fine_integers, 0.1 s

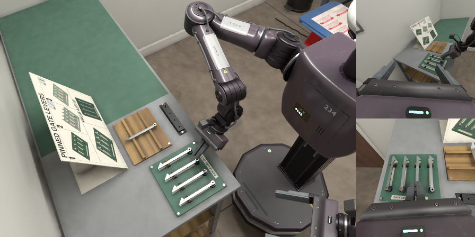R 457 -142 80, 67 9 -74, 14 -99 0, 4. L 434 175 308, 62 -70 -36, -78 -56 -27, 110. Base. Camera 661 210 951, -21 -50 -84, -87 48 -7
45696,-14223,7959,-28773,-2014,-11115,372,43402,17502,30790,19918,-12762,15664,11000,0,0,0

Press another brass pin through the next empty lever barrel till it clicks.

45767,-14218,7512,-28776,-2019,-11112,0,43395,17507,30791,19915,-12771,15674,11000,2,-3,0
